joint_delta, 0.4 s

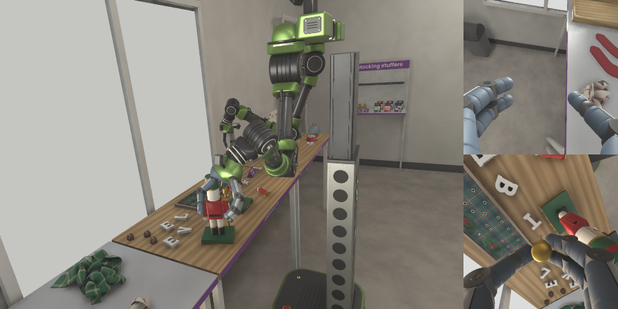R joints -32 15 112 -26 -104 -128, 491 11 1154, -7 15 -99, -87 48 14, 15, tips 0 -17 145, 12 14 147, -12 15 147. L joints 97 18 110 45 -87 83, 100 825 1245, 0 71 -70, 100 2 2, 66, tips 0 42 145, 12 -41 146, -12 -41 147. Torso joints 821. Base. Camera -261 1380 1597, 45 -84 -30, -89 -45 -9

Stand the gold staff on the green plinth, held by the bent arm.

R335605454451484375485t500509497i500492498m500492498 L501500501501499500501t500500500i500500500m500500500 B500500500
